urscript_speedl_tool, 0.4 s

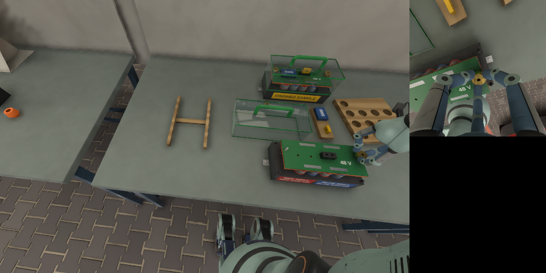R 479 451 208, 0 100 0, 55 0 -84, 19, tips 0 -14 146, 15 10 146, -18 11 146. Base. Camera 1417, 0 86 51, 100 0 0

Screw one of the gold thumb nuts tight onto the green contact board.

speedl(in_tool([0.004, 0.006, 0.000, -0.01, -0.01, 2.12]), a=5)
rq_move(247)
set_thumb([0.000, 0.000, 0.000])
set_index([0.000, 0.000, 0.000])
set_middle([0.000, 0.000, 0.000])
set_base([0.000, 0.000, 0.000])
